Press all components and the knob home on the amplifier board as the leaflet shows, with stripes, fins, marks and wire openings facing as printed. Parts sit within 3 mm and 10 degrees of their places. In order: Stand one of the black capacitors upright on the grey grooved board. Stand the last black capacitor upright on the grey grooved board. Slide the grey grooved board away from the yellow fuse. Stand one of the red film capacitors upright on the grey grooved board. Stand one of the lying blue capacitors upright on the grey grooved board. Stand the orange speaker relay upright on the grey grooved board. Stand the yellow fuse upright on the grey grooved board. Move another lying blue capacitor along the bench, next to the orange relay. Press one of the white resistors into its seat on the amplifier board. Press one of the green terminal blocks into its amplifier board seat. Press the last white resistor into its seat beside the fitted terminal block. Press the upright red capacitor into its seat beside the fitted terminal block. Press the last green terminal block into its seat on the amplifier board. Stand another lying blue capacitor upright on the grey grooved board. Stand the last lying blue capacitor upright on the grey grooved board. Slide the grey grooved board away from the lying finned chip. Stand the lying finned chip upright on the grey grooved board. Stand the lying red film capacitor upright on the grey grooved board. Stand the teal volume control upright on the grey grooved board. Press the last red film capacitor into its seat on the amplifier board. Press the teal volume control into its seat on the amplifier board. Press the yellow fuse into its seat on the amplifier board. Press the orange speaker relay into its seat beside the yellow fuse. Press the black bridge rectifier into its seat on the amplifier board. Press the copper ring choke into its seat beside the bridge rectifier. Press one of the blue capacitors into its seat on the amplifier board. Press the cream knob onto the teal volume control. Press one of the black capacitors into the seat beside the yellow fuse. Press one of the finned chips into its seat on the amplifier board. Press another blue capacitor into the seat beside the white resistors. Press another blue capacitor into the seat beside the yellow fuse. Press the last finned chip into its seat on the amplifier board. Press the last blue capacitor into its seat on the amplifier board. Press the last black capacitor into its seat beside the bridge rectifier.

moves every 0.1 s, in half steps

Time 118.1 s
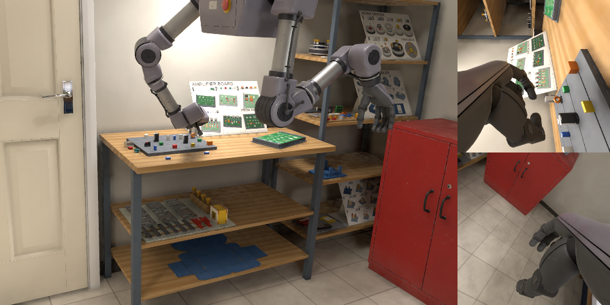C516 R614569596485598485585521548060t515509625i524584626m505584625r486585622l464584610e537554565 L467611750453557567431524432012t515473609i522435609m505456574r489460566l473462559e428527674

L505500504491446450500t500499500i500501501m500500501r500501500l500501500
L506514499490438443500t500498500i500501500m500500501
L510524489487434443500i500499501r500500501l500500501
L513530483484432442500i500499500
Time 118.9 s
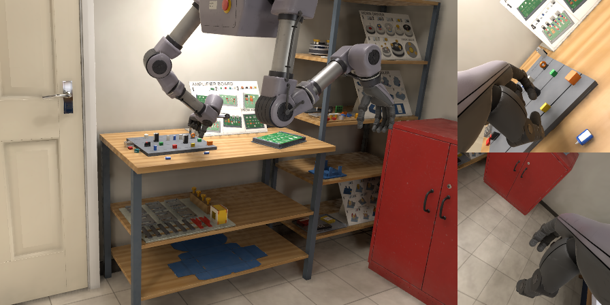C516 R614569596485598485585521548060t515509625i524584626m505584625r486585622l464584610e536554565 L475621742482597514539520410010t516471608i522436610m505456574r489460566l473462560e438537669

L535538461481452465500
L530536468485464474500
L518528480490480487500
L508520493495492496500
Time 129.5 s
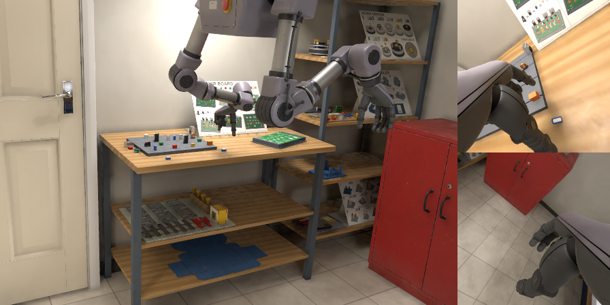C516 R615569596485598485585521548060t515509625i524584626m505584625r486585622l464584610e536554565 L504615752496600497565500424070t515511623i526396625m505457574r489460566l473462559e460549683

L494476501t500489501i499510501
L475476508498500504500t500487501i499512501
L448490515495500508500t500489500i499511500
L418512523493498511500t500489500i499510500
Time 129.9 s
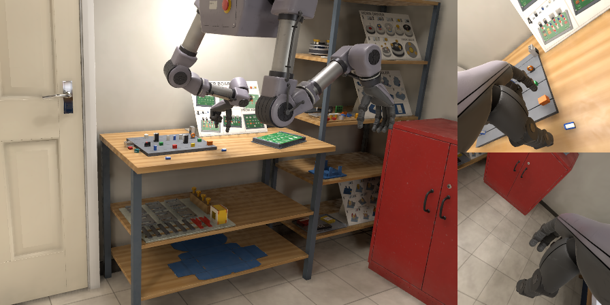C516 R615569596485598485585521548060t515509625i524584626m505584625r486585622l464584610e537554565 L496612754493600495565501424047t515496624i524411626m505457574r489460566l473462559e454546686

L394532528491496512500t500489500i499510500
L379534535492494514500t500489500i499510500
L369528538492492514500t500489500i499511500
L365516543493492516500t500491500i499511500
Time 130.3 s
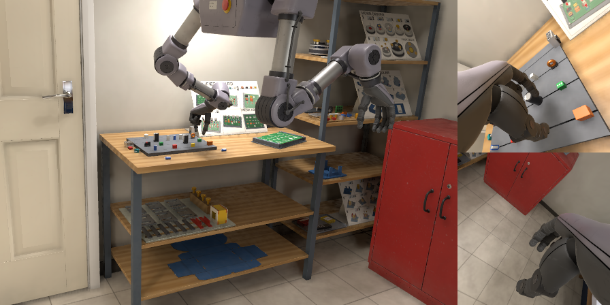C516 R614569596485598485585521548060t515509625i524584626m505584625r486585622l464584610e537554565 L470618760484598488568502427027t515483624i523424626m505457574r489460566l473462559e442536696

L368506544495490515500t500492500i499511500
L375494544497488514500t499492500i499506500
L385488545500488512500t499491500i499506500
L405490540502490511500t500499499i500505499
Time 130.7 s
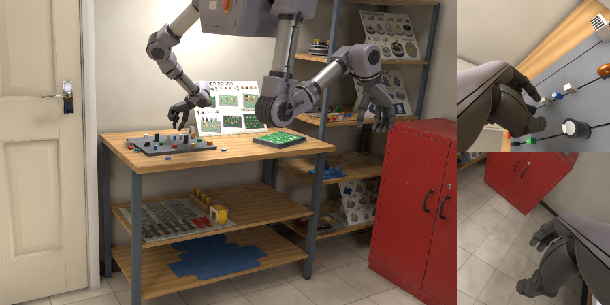C516 R614569596485598485585521548060t515509625i524584626m505584625r486585622l464584610e537554565 L443617769476596485573508433013t515473625i522434626m505457574r489460566l473462559e434523707

L431498529501492509500t501496499i499509498m500500497r500500498l500500498
L464508514t500498500i500502500m500499500r500501500l500501500
L487514505t500498500i500501500m500500501
Lt500496499i500503499m500500499r500500499l500500499
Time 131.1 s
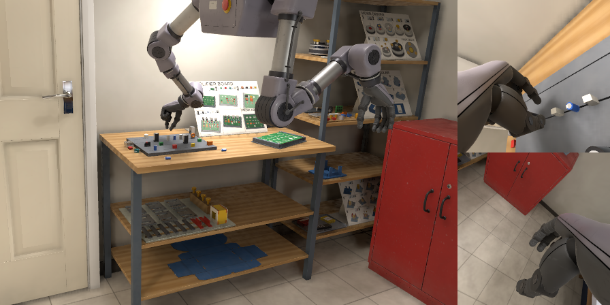C516 R614569596485598485585521548060t515509625i524584626m505584625r486585622l464584610e536554565 L436619772474595484575510435009t515471624i522438625m505456574r489460565l473463559e434522709

Lt500499500i500499500m500500501r500500501l500499500
L501500502
Lm500500501
L500504500l500500501
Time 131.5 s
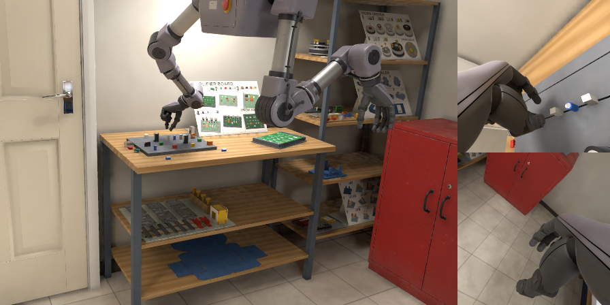C516 R615569596485598485585521548060t515509625i524584626m505584625r486585622l464584610e536554565 L437619772474595484575510434008t515470624i522438625m505456574r489460566l473462559e434523709

L498520504
L495540508501500502500
L498544504
L501536502
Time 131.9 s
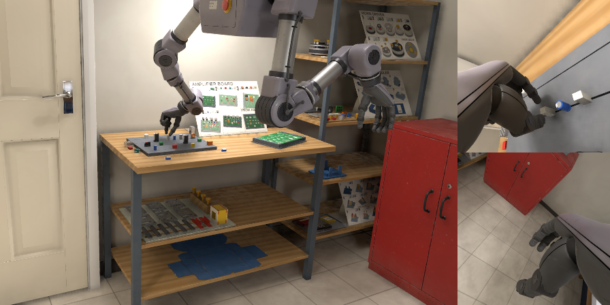C516 R615569596485598485585521548060t515509625i524584626m505584625r486585622l464584610e536554565 L436626773473595484575510435008t515470624i522437625m505456574r489460566l473462560e440530706

L499524503
L499520503
L500512500
L499506498
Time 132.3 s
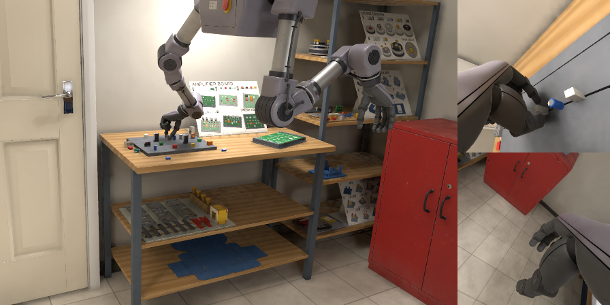C516 R615569596485598485585521548060t515509625i524584626m505584625r486585622l464584610e536554565 L436630773473595484575510435008t515470624i522437625m505456574r489460566l473462560e444534705

hold
hold
Lt500499500i500501500
Lt500496500i500504500
hold
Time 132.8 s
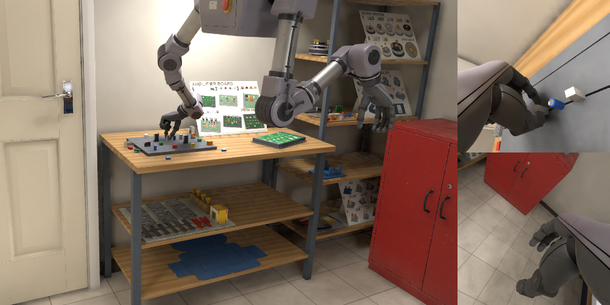C516 R614569596485598485585521548060t515509625i524584626m505584625r486585622l464584610e536554565 L436630773473595484575511435006t515469624i522439625m505456574r489460566l473462560e444534705

Lt500496500i500504500
Lt500496500i500504500
Li500504500
Lt500496500i500505500
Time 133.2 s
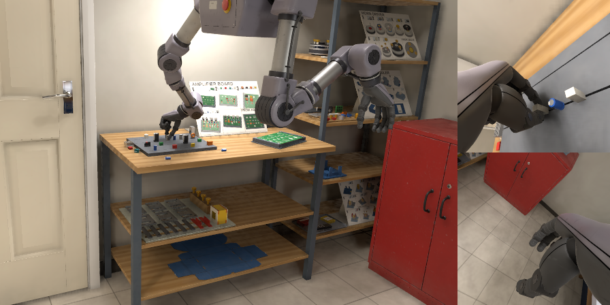C516 R614569596485598485585521548060t515509625i524584626m505584625r486585622l464584610e537554565 L436630773473595484575511435000t515465624i521443626m505456574r489460566l473462560e444534705

Lt501494498i500506497m500500499r500500499l500500499
Lt502487495i499513494m500500497r500500497l500500497
Lt503481492i499518491
Lm500500497r500500497l500500498
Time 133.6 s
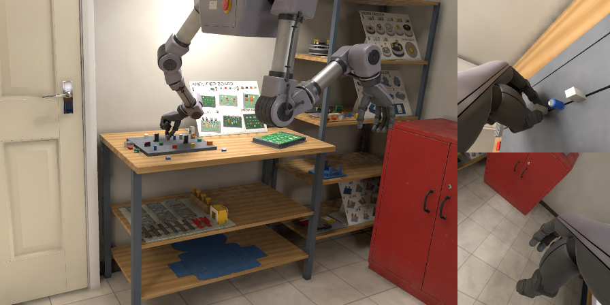C516 R614569596485598485585521548060t515509625i524584626m505584625r486585622l464584610e537554565 L436630773473595484575511435000t514463624i521445625m505456572r489460564l473462557e444534705

Lm500500497r500500497l500500498
Lt504483494m500500497r500500497l500500498
Lm500500497r500500497l500500498
hold
Lm500500497r500499497l500499498
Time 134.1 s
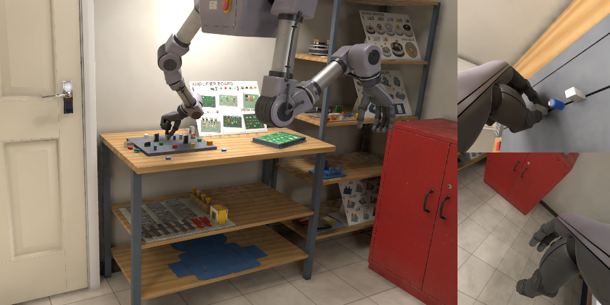C516 R614569596485598485585521548060t515509625i524584626m505584625r486585622l464584610e536554565 L436630773473595484575511435000t513462623i521445625m505456567r489460559l473462554e444534705

L502494499
L502486499m500500497r500499498l500499498
L500476500
L500472500t505483494i499518492m500499498r500499499l500499498
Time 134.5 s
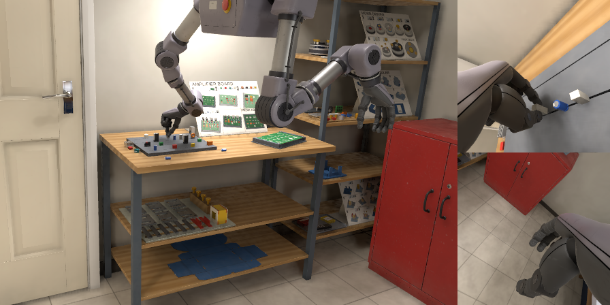C516 R615569596485598485585521548060t515509625i524584626m505584625r486585622l464584610e537554565 L436626773473595484575511435000t513462623i521445625m505456564r488459557l472461552e441531706

L500468500
L501466502
L506460499496502500500r500499499
L514460492490506499500
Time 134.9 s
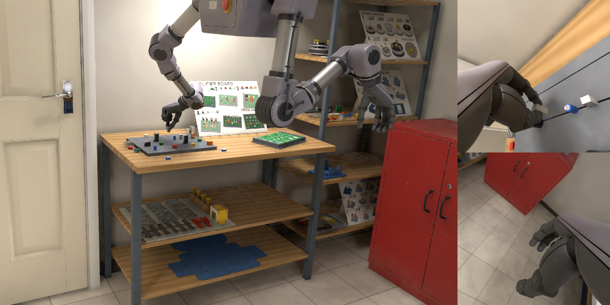C516 R614569596485598485585521548060t515509625i524584626m505584625r486585622l464584610e537554565 L436620773473595484574510434000t514463624i521445625m505455563r488458556l472460551e435524709

L533472481481512495500
L554488470472520491500
L577500461461528486500
L592504455458536483500
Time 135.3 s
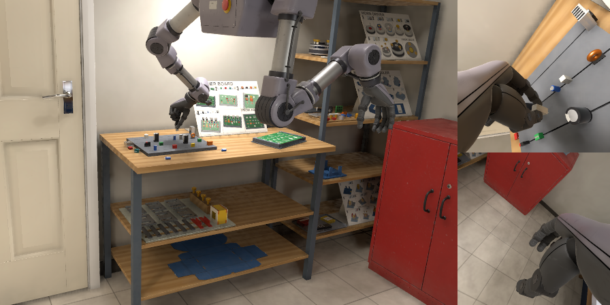C516 R615569596485598485585521548060t515509625i524584626m505584625r486585622l464584610e536554565 L449616766476591467562489422000t514463624i521445625m505455563r488457556l472460551e433519712

L608504450454546478500
L623506445452554475500
L633508446456560473500
L638508450459562471500t506482493
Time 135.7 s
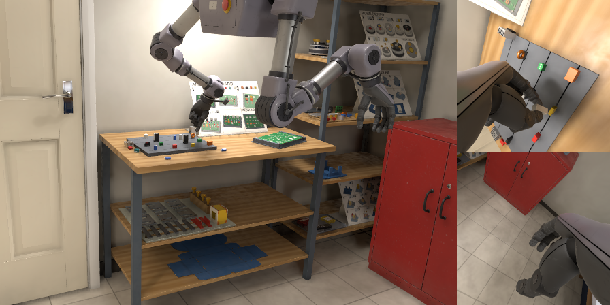C516 R614569596485598485585521548060t515509625i524584626m505584625r486585622l464584610e536554565 L475617755474583450523455414000t514463624i521445625m505455563r488457556l472460551e436523711

L644506452464566468500
L641504456470566465500
L642504457476568463500
L642504462480570463500
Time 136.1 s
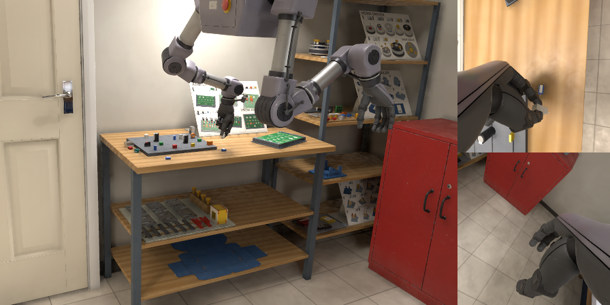C516 R614569596485598485585521548060t515509625i524584626m505584625r486585622l464584610e536554565 L504618746469579448470439427000t514463624i521445625m505455563r488457556l472460551e448536706

L643504466486570462500
L642504469493570460500
L634504471497566460500
L626504474501562462500
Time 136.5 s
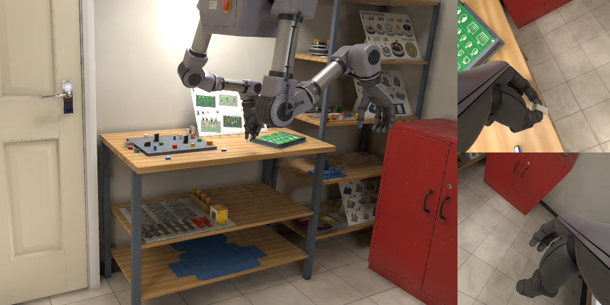C516 R614569596485598485585521548060t515509625i524584626m505584625r486585622l464584610e536554565 L534619740468586460424452456000t514463624i521445625m505455563r488457556l472460551e466547701

L613504479505556465500
L595506483506546471500
L569510487507534477500
L552512490506524483500
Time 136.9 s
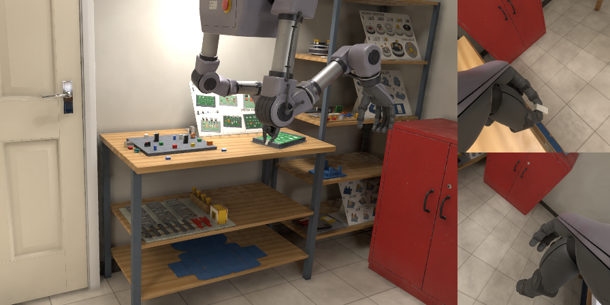C516 R615569596485598485585521548060t515509625i524584626m505584625r486585622l464584610e536554565 L551620738474592472408468479000t514463624i521445625m505455563r488457556l472460551e480552697

L529508494503514489500
hold
hold
hold
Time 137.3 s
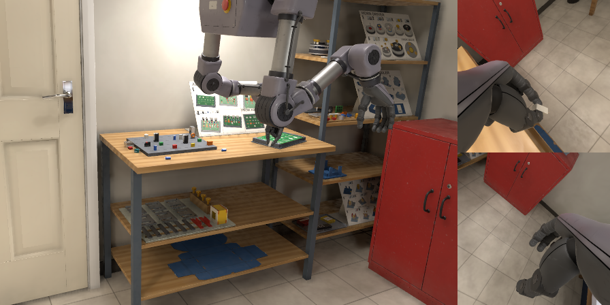C516 R614569596485598485585521548060t515509625i524584626m505584625r486585622l464584610e536554565 L555622738477594475405472485000t514463624i521445625m505455563r488457556l472460551e483552696

hold
B503506504
B507518512
B512531520
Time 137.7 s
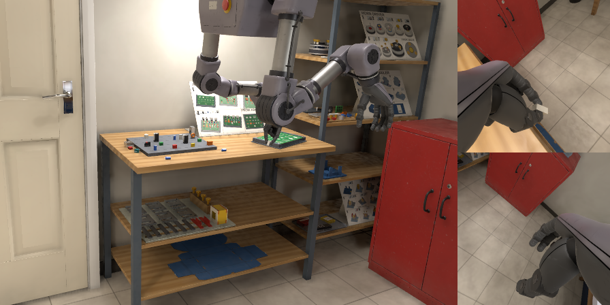C516 R615569602485598484584521550060t515509625i524584626m505584625r486585622l464584610e537554568 L552622743477594474406472482000t514463624i521445625m505455563r488457556l472460551e482552699

B516542528
B519551533
B521557537
B522561539
